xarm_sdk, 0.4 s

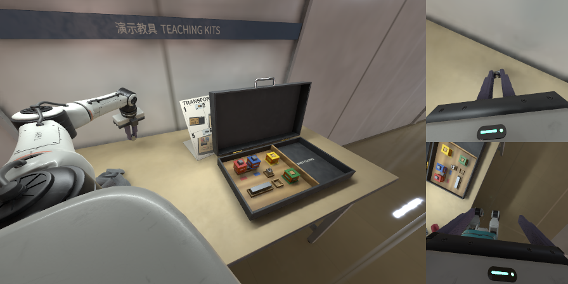R 426 -111 1235, 0 0 -100, 0 -100 0, 128. L 225 855 865, -9 39 -92, 97 22 0, 19. Base. Head 49 36. Camera 128 66 1295, 54 61 -58, 75 -66 0
right.set_servo_cartesian([426.0, -110.6, 1234.6, -179.9, 0.0, 0.0])
right.set_gripper_position(850)
left.set_servo_cartesian([224.6, 854.7, 865.4, 179.8, -23.8, 103.1])
left.set_gripper_position(128)
base.move(0.0, 0.0, 0.0)
head.move(48.8, 35.5)

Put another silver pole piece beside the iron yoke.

right.set_servo_cartesian([426.0, -110.8, 1234.4, -179.9, -0.1, 0.0])
left.set_servo_cartesian([235.3, 771.6, 896.8, 180.0, -24.0, 99.5])
left.set_gripper_position(83)
